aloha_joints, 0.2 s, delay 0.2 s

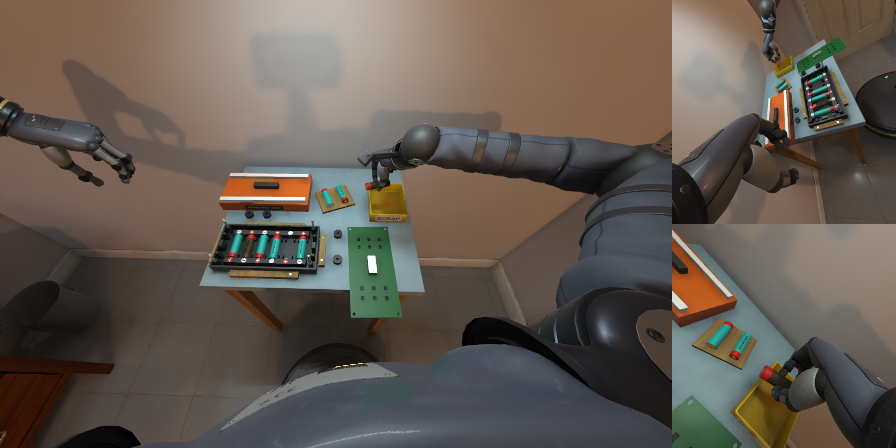R joints 82 61 -91 116 50 -65 65, 541 -244 109, 0 1 -100, 100 0 0, 8, tips 15 30 125, 15 62 126, 6 45 63, -10 43 55, -22 41 51. L joints 93 55 -82 62 123 -91 -75, 576 360 233, 0 0 -100, -7 100 0, 36, tips 15 -21 125, 24 -72 125, 6 -72 126, -10 -40 66, -22 -39 60. Torso joints 703. Base. Head -14 55. Camera 120 -18 564, 56 -14 -82, -24 -97 0
[1.621, 0.955, -1.434, 1.082, 2.143, -1.587, -1.311, 0.38, 0.015, -0.021, 0.125, 0.024, -0.072, 0.125, 0.006, -0.072, 0.126, -0.010, -0.040, 0.066, -0.022, -0.039, 0.060, 1.430, 1.063, -1.597, 2.027, 0.866, -1.130, 1.132, 0.08, 0.015, 0.030, 0.125, 0.015, 0.062, 0.126, 0.006, 0.045, 0.063, -0.010, 0.043, 0.055, -0.022, 0.041, 0.051, 0.703, 0.000, 0.000, 0.000, -0.243, 0.959]

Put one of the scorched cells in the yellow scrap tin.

[1.622, 0.957, -1.434, 1.085, 2.143, -1.587, -1.310, 0.38, 0.015, -0.020, 0.125, 0.024, -0.072, 0.125, 0.006, -0.072, 0.126, -0.010, -0.040, 0.066, -0.021, -0.039, 0.060, 1.380, 1.050, -1.638, 1.938, 0.756, -1.192, 1.357, 0.00, 0.016, 0.041, 0.121, 0.016, 0.052, 0.123, 0.006, 0.045, 0.063, -0.010, 0.044, 0.055, -0.021, 0.041, 0.052, 0.703, 0.000, 0.000, 0.000, -0.242, 0.959]
